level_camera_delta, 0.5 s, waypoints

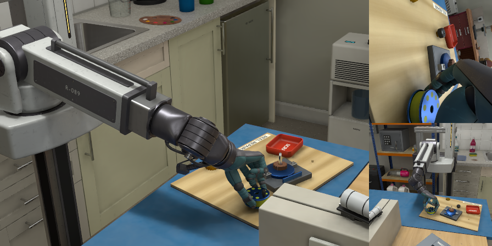R 122 717 1165, 46 86 -21, 39 2 92, 46, tips 15 15 122, 23 76 123, 6 76 123, -8 28 64, -17 31 57. Camera 751, -2 41 91, 100 6 0

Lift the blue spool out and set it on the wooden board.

R500507500500500500505t500497500i500503500m500503500r500500500l500501500
